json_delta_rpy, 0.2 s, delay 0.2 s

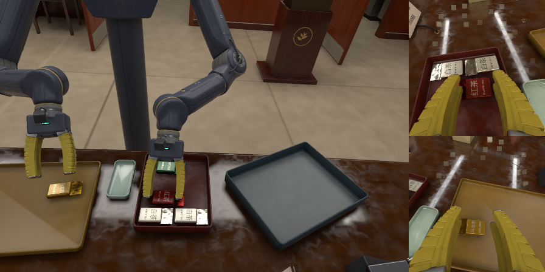R 697 -185 870, 74 2 -68, 2 -100 0, 62. L 764 91 812, 73 -16 -66, -22 -98 0, 65. Camera 1220 64 1426, -73 20 -65, 20 98 8

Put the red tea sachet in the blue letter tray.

{"left": {"position": {"x": 0.2, "y": 0.6, "z": 0.0}, "grip": 0.40}}
